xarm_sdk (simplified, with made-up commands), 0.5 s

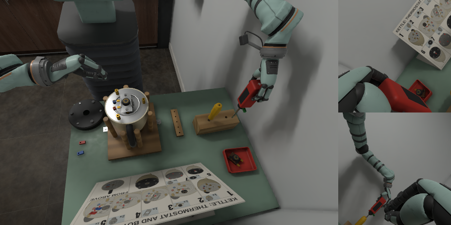R 402 36 340, 0 74 -67, 0 67 74, 0, tips 12 37 104, 18 44 106, 3 42 105. L 488 493 294, -1 2 -100, -99 12 1, 36, tips 12 -13 105, 17 -61 105, 3 -61 105. Base. Camera 740 130 693, -47 17 -87, 19 98 8
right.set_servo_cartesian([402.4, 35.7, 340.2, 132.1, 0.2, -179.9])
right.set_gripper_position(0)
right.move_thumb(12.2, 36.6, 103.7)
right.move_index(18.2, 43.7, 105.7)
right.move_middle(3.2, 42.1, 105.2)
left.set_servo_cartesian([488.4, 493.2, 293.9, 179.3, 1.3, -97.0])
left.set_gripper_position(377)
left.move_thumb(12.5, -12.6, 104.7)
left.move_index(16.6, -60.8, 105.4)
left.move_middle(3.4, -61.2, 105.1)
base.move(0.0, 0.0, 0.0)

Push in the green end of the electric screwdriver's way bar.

right.set_servo_cartesian([402.8, 35.9, 340.7, 132.1, 0.2, -179.9])
right.move_thumb(12.9, 40.5, 102.3)
right.move_index(17.5, 40.9, 104.8)
right.move_middle(3.3, 41.2, 104.5)
left.set_servo_cartesian([526.3, 407.7, 351.9, 179.1, 0.7, -118.1])
left.set_gripper_position(225)
left.move_thumb(15.5, -46.5, 94.0)
left.move_index(16.7, -37.8, 97.5)
left.move_middle(3.8, -48.6, 101.1)
base.move(0.2, 0.1, 0.0)
